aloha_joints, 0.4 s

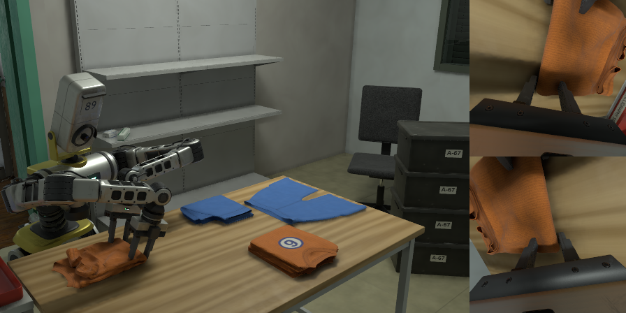R joints 111 11 -113 81 -63 97 -100, 427 -76 23, -21 -29 -93, 25 91 -34, 43. L joints 103 23 -94 126 92 -64 91, 297 -43 23, 6 -37 -93, -25 -91 34, 43. Torso joints 228. Base. Camera 1437 -1025 778, -54 79 -30, 83 56 0
[1.799, 0.396, -1.641, 2.193, 1.600, -1.109, 1.583, 0.39, 1.938, 0.185, -1.968, 1.421, -1.098, 1.688, -1.748, 0.39, 0.228, 0.000, 0.000, 0.000]

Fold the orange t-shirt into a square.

[1.797, 0.397, -1.641, 2.192, 1.601, -1.109, 1.580, 0.34, 1.935, 0.184, -1.969, 1.422, -1.100, 1.686, -1.748, 0.33, 0.228, 0.000, 0.000, 0.000]
